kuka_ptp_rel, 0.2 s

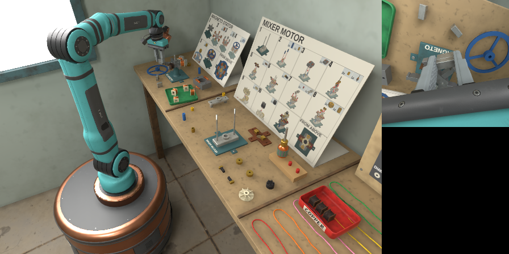R joints -66 -5 109 -1 76 9, 282 488 127, 1 -1 -100, -83 55 -1, 28. Camera 544 -952 802, -7 78 -63, 100 3 -7

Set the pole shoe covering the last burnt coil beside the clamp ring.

PTP_REL {A1 -4.82, A2 0.81, A3 2.64, A4 0.01, A5 -3.42, A6 4.83}
GRIP(0.1)
